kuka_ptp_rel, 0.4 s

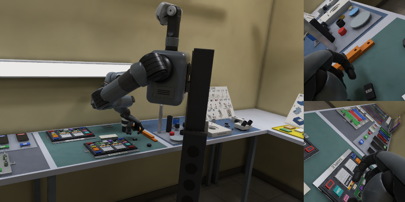R joints 26 76 -42 121 77 -45 -9, 515 -211 172, 0 0 -100, 59 81 0, 16, tips 17 24 107, 26 69 109, 6 44 74, -13 40 67. L joints 57 5 -87 87 83 -54 -51, 272 -218 33, 0 1 -100, 72 69 0, 22, tips 17 -20 108, 26 -73 109, 6 -44 75, -13 -40 67. Torso joints 699. Base. Camera -150 1271 588, 21 -96 -21, -97 -23 8

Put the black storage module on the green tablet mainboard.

R: GRIP(16.6)
L: PTP_REL {A1 -1.73, A2 0.43, A3 -1.75, A4 -0.19, A5 -1.01, A6 1.28, A7 -1.16}
L: GRIP(22.4)
